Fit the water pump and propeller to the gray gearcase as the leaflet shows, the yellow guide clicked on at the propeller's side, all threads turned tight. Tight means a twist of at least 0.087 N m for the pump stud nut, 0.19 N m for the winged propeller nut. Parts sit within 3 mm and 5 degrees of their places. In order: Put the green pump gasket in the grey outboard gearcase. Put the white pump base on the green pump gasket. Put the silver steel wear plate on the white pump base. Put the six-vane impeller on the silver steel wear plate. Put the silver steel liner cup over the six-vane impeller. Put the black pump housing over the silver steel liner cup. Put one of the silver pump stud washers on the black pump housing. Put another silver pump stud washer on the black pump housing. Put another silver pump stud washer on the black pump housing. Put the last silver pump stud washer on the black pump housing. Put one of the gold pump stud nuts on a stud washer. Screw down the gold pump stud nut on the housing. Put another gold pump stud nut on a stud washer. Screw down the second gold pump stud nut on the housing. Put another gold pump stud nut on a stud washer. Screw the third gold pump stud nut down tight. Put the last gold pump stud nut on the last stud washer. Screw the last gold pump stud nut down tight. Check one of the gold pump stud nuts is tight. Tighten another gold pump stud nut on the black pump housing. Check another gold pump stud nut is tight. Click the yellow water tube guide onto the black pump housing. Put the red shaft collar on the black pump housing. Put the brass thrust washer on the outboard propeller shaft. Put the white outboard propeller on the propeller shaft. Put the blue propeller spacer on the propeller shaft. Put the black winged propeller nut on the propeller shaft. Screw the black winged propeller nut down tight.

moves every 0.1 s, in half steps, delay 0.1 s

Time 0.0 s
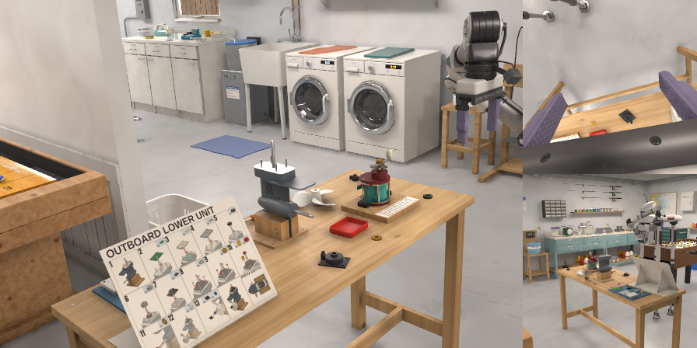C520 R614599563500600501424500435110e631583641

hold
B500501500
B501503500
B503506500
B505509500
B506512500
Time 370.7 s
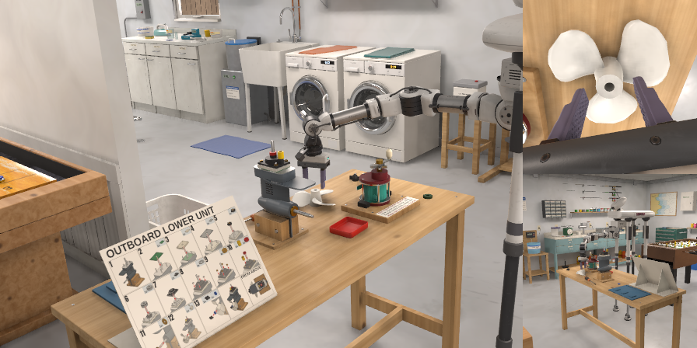C520 R534698761500600500410500543054e624623759

R504532503
R504536501
R502530500
R500518500
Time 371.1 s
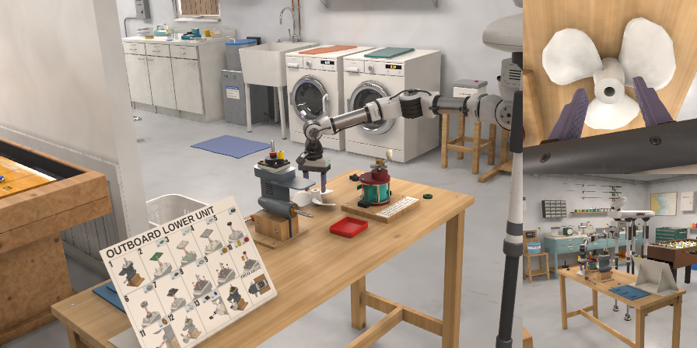C520 R535703762500600500410500543054e624626759

hold
hold
R500500500500500500460
R500500500500500500460
R500500500500500500460
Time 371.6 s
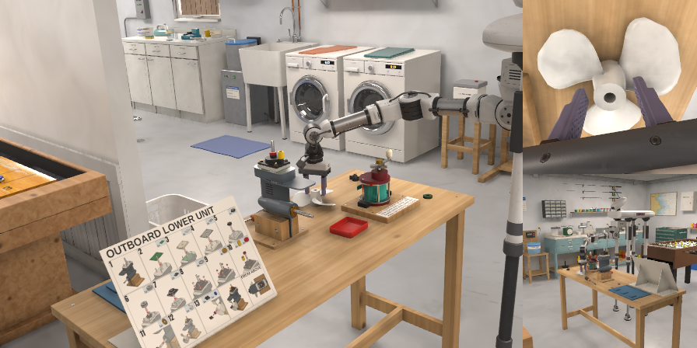C520 R535706762500600500410500543054e624627758

hold
R500500500500500500461
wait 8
R500500502
hold
hold
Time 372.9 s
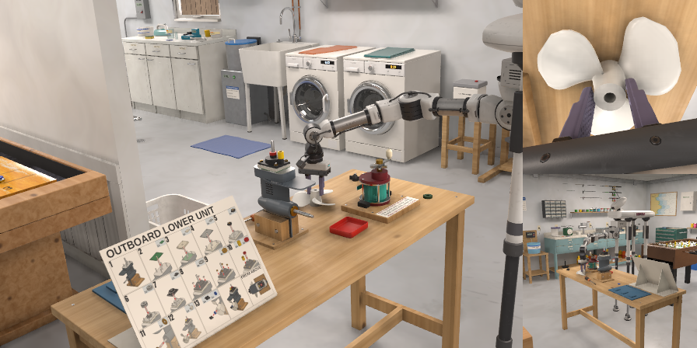C520 R535706762500600500410500543037e624627758

hold
R500468500
R500432500
R500392500500504500500
R500370500498506500500
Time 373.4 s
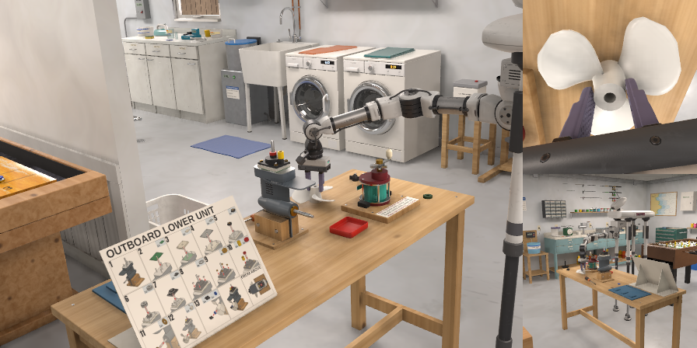C520 R535700762500600501410499543037e624623759

R498358500498506500500
R500360500500506500500
R503362496500508500500
R504362488500508500500
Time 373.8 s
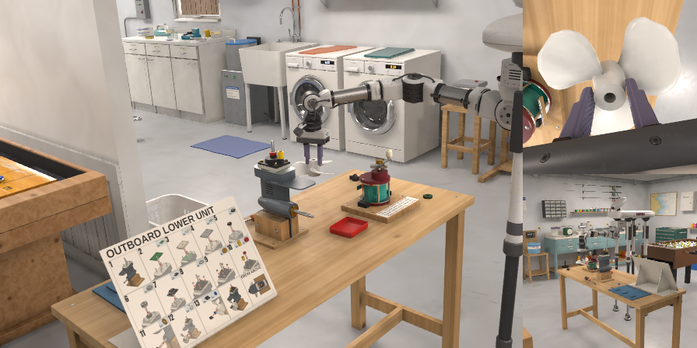C520 R535672762500600500412500547037e626610760

R508368469500508500500
R513378445500508500500
R523398420500510500500
R528420399500510500500e519440490
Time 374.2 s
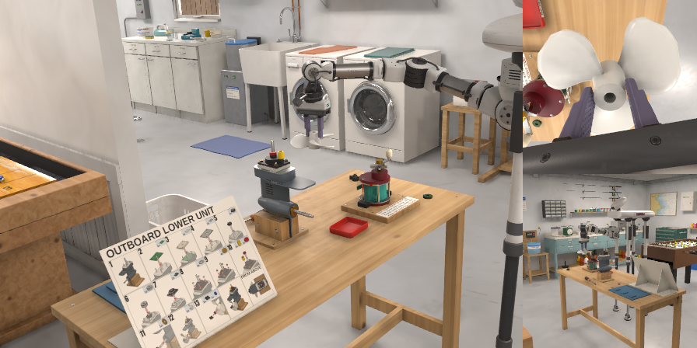C520 R536646756499600500415500552037e627596757

R534446383500508500500e515446490
R535466373500508498500e511468491
R537484370498508500500e500494498
R536494368498508500500
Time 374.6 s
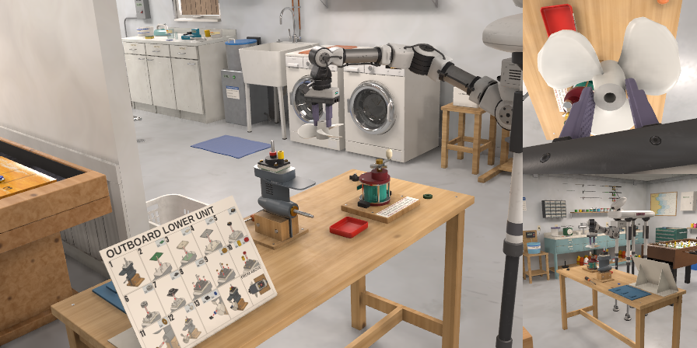C520 R543633733500600501418499558037e631586755

R538500366498508500500e483506488
R538502364500506500500e476510481
R538506368500506500500
R536512368498508500500
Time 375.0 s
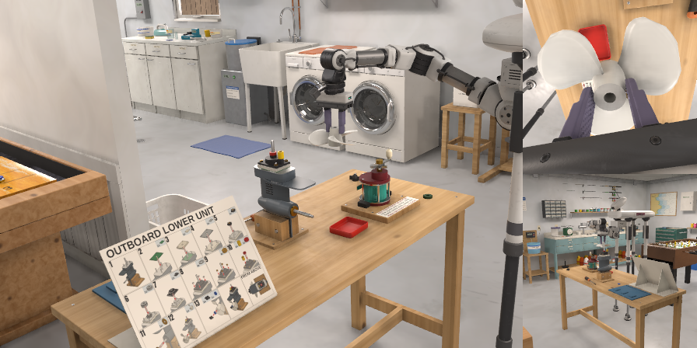C520 R551633706499600501422499562037e628587753

R536518368498508500500e459520462
R535530371500508500500e455528460
R534548379500506500500
R533564389500506500500
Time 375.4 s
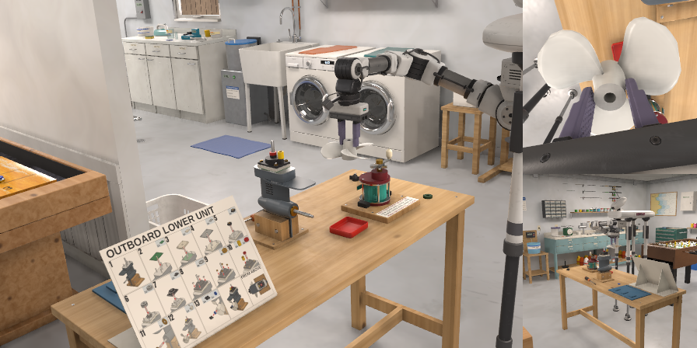C520 R559637679499600500425499567037e621589745

R529580405498506498500
R522584422498506500500
R513574449
R508554473
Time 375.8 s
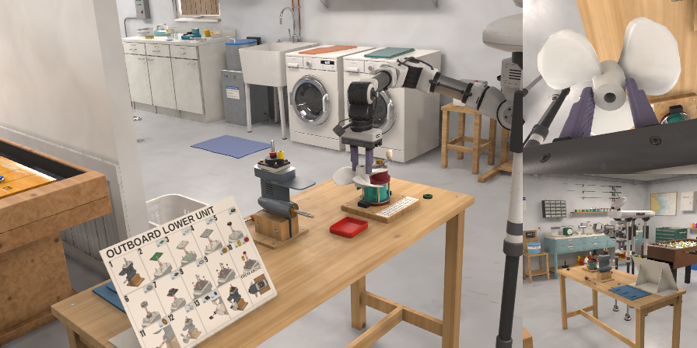C520 R565652659500600500428500570037e613595736

R503528490
hold
hold
hold
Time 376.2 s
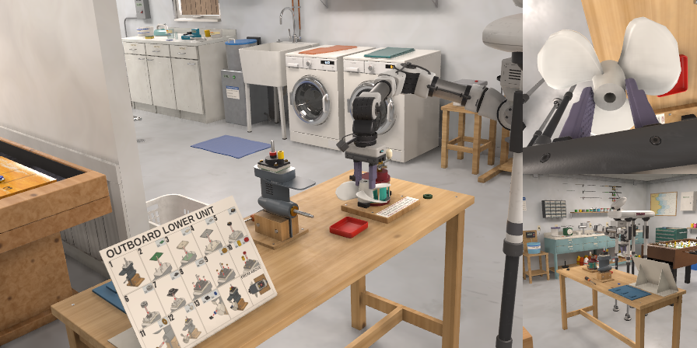C520 R566660655499600500429500570037e611598735

hold
R486526498
R473554494502500500500
R465576491511500510500
R465578493521500523500
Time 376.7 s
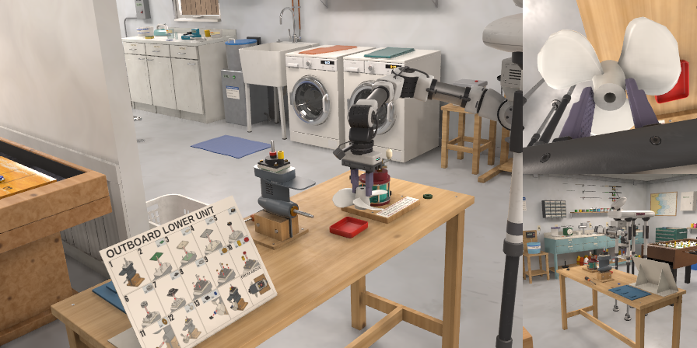C520 R562667655499600501429499570037e610601733

R470560498534500535500
R475538505543500542500
R477526505546500546500
R479524505546500546500
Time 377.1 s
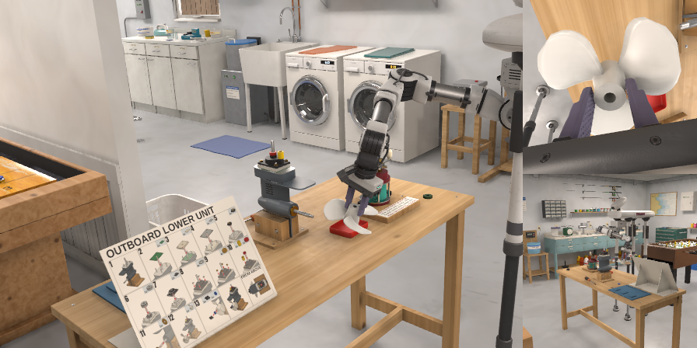C520 R556679655475593526433464565037e606600722

R479522505546500546500
R479518505546500546500
R481518506546500546500
R481518504546500546500
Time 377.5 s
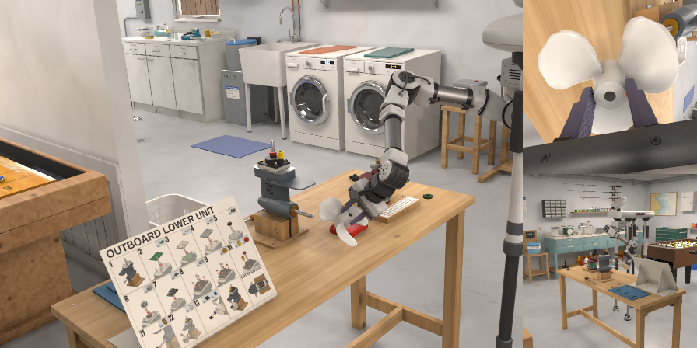C520 R552684656448568552452426547036e603599705

R481516504548500547500
R483514504548500547500
R483512506545500544500
R483508506541500542500
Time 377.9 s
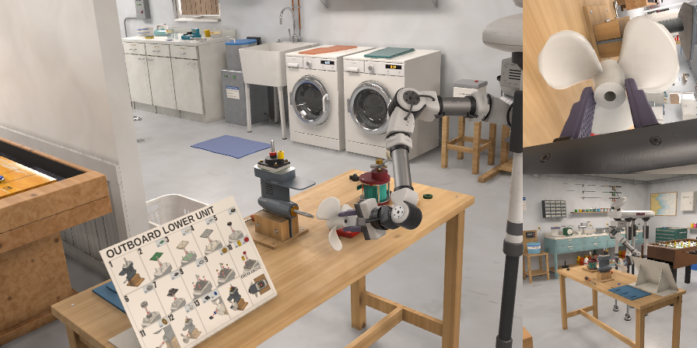C520 R548688657432527568480404519036e601609685

R483504508530500530500
R487502508520500519500
R491498509509500509500
R497498504
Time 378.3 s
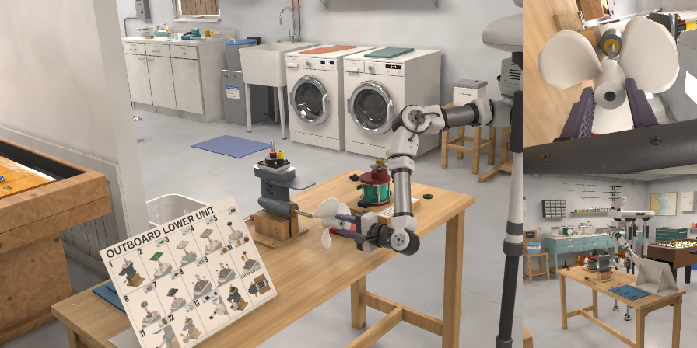C520 R545689658429501571499400500036e602619674

hold
hold
R483496504
R466494510502500502500
R455492518
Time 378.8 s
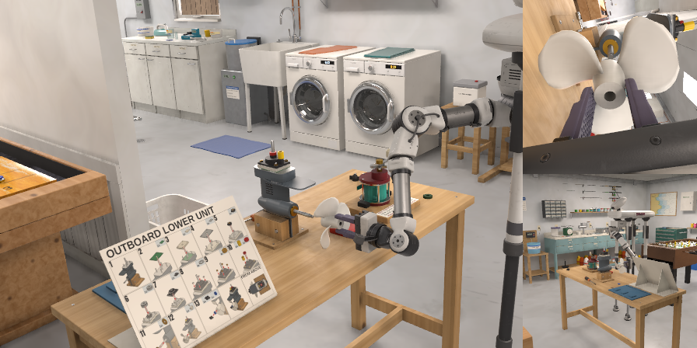C520 R544689658429500570500400500036e602620674

R459494523
R467496524
R477498519
R489498511
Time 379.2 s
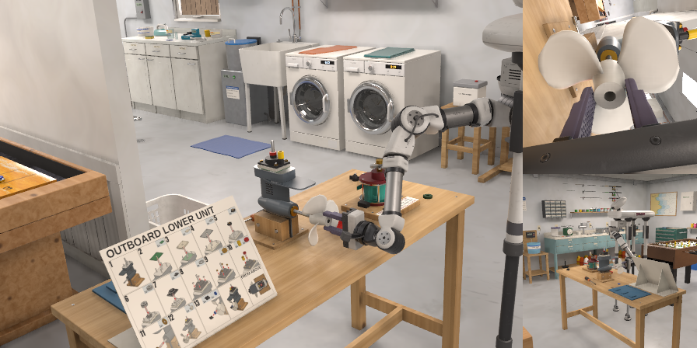C520 R535687663429499571500400500036e602620676

hold
hold
hold
R495500505
R491500509
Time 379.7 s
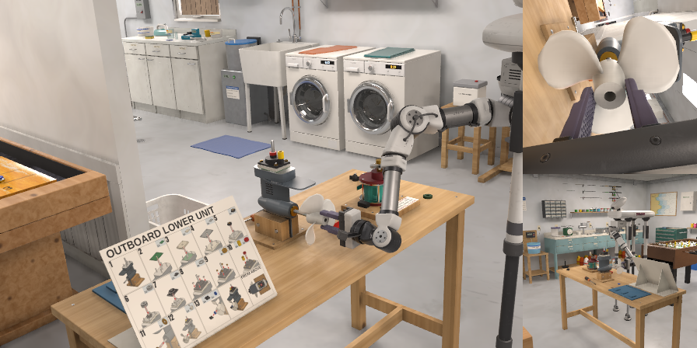C520 R534687664429499571500400500036e602620677

R490498511
R493498509
R495498507
hold
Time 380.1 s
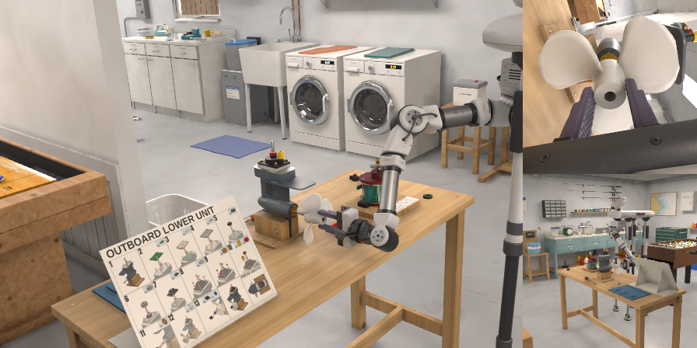C520 R532687666429500570500400500036e602620678

hold
hold
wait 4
R486498514
R472496531
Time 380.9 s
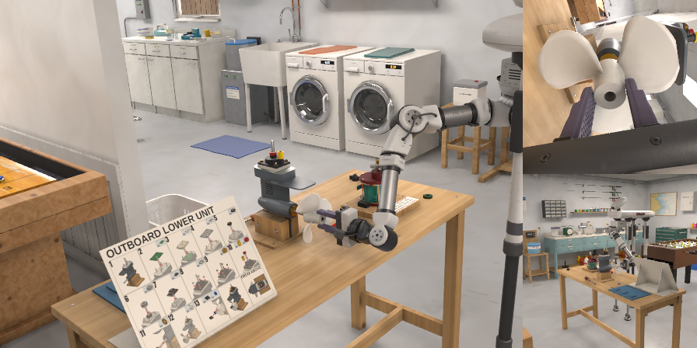C520 R531687666429500570500400500036e601620678

R460498541e494508531
R460496543
R464496542
R471496533
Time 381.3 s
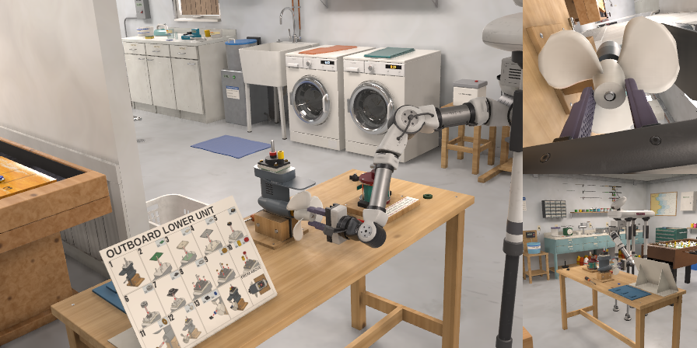C520 R523688674429500570500400500036e601621683

R485496520
R495496509
hold
hold
R495496509502500500514
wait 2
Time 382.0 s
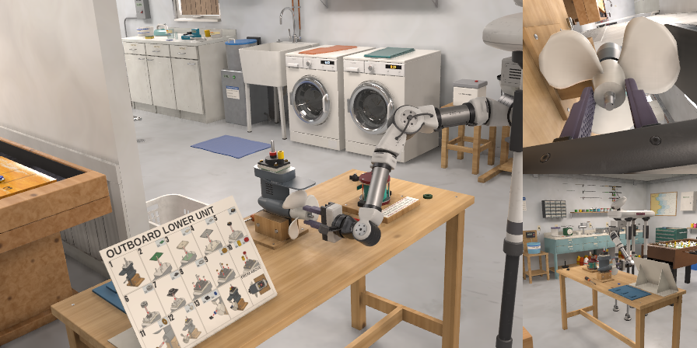C520 R521688676429500570500400500036e600622685

hold
hold
hold
hold
hold
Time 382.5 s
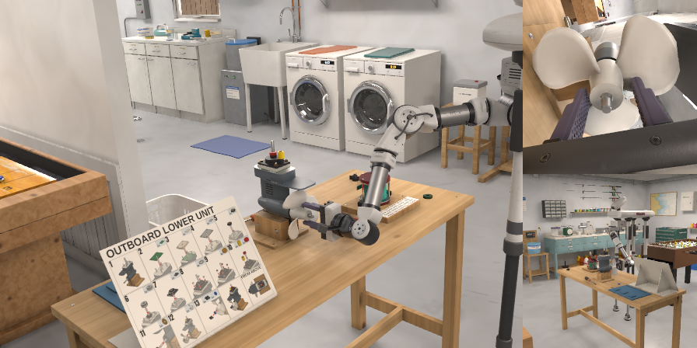C520 R521687677429499570500400499050e600622685

R518500482
R537500463
R552500444
R556500441
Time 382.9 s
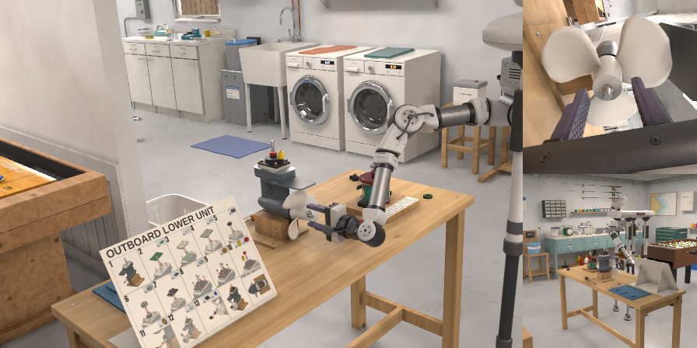C520 R525687672429499570500400499050e600621684

R549502450
R535502464
R518500484500502502500
hold
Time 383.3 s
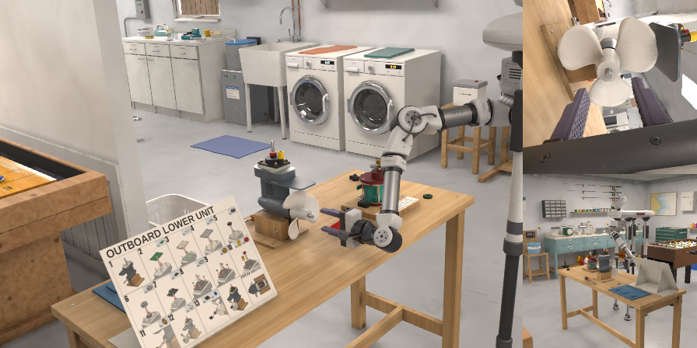C520 R534687663429499570500400499050e601621679

hold
Re495516526
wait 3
B501501504
B502503511
B504506520
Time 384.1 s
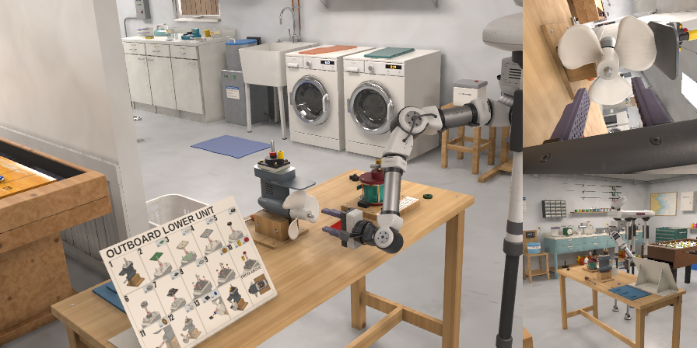C520 R535687663429499570501400499050e601621678

B506508528
B508510535
B509512543
B510514550
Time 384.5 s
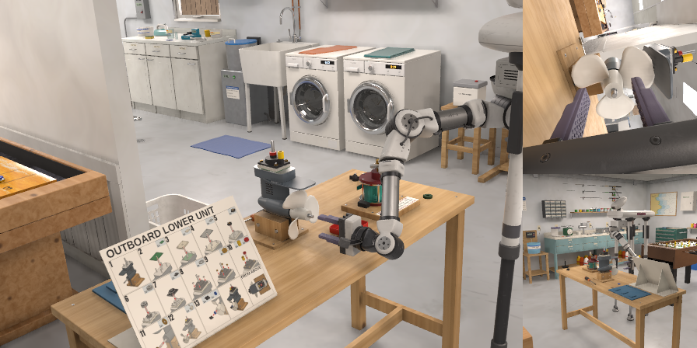C520 R530687649424499565501400499050e596621669

B511516557
B512517563
B513519568
B514521573
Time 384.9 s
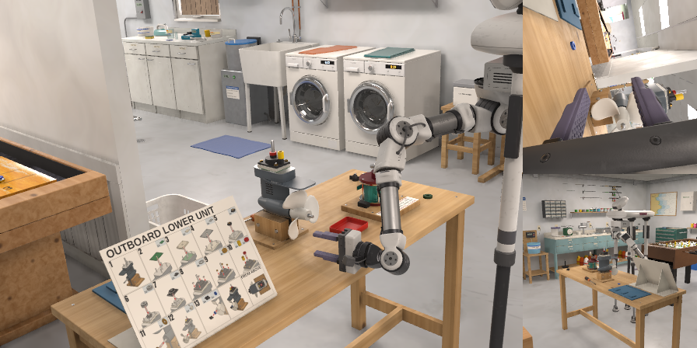C520 R525687618415499552501400500050e586621648

B515522577
B515523580
B516523582
B516524584
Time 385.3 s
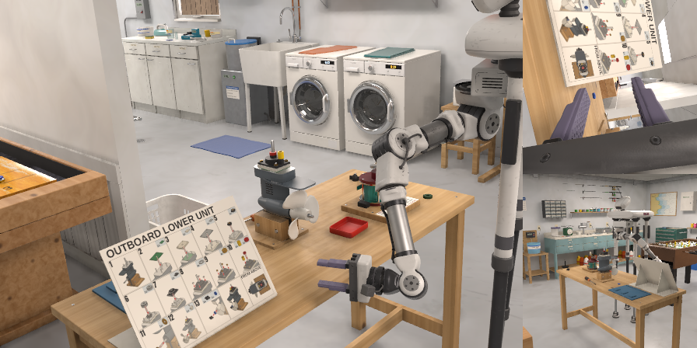C520 R525687575405499532501400500050e579621618

B516524585
B516524585
B516524585
B516524583
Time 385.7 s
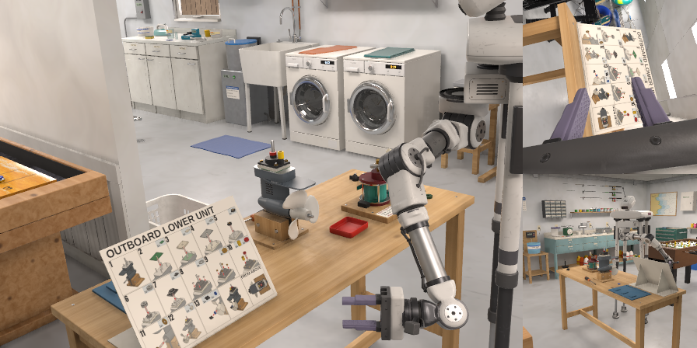C520 R536687529400499509501400500050e578621583

B515523580
B515522577
B514520573
B513519568
